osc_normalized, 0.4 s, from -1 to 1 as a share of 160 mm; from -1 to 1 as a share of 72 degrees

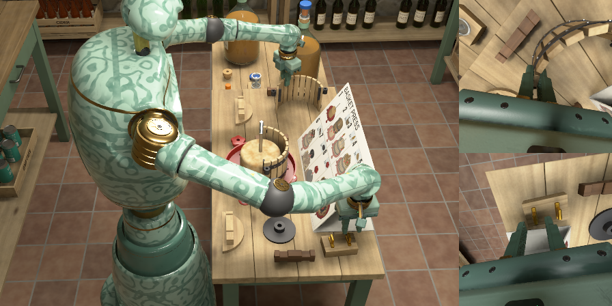R 581 -312 110, 0 1 -100, -100 6 0, 32. L 577 417 102, 0 0 -100, 41 -91 0, 8. Base. Camera 69 -1198 1366, 12 70 -70, 98 -18 -1

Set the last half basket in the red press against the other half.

[0.000, 0.000, 0.000, 0.000, 0.000, 0.000, 0.43, -0.106, -0.114, 0.203, -0.001, 0.001, 0.051, 1.00, 0.000, 0.000, 0.000]
